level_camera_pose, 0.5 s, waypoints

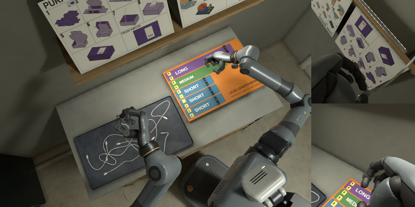R 228 1210 551, -38 87 -32, -65 0 76, 13, tips 17 26 108, 26 67 109, 6 44 75, -13 40 67. L -162 766 189, -93 2 38, -38 0 -93, 0, tips 17 -34 109, 25 -54 108, 6 -45 63, -14 -43 56. Base. Camera 1508, -5 96 29, 100 5 0
R557803388462587468435500576013t500500500i500500500m500500500r500500500 L459691297407502538462500407000t500500500i500500500m500500500r500500500 B500500500

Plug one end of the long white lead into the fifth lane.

L443724304409524534465500406000t503492495i500502500m500500501
